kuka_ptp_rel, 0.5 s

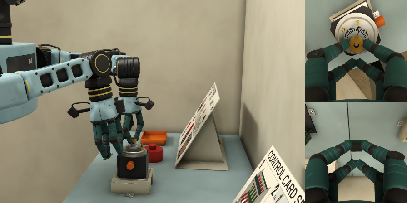R joints 82 63 -73 118 -99 93 141, 464 -239 201, 20 0 -98, -4 100 -1, 12, tips 19 -13 130, 19 15 130, -19 5 130, -19 -5 130. L joints 88 18 -87 92 -92 93 -40, 455 12 164, 0 1 -100, -40 -91 -1, 17, tips 19 17 131, 19 -17 131, -19 -6 127, -19 6 127. Torso joints 749. Base. Camera 693 -1187 513, -13 97 -19, 99 14 1

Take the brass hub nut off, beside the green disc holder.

R: PTP_REL {A1 -0.02, A2 -0.06, A3 -0.03, A4 -0.05, A5 -0.04, A6 -0.01, A7 0.02}
R: GRIP(0.0)
L: PTP_REL {A1 -0.45, A2 -4.04, A3 0.58, A4 -5.09, A5 -0.50, A6 0.42, A7 61.50}
L: GRIP(2.4)
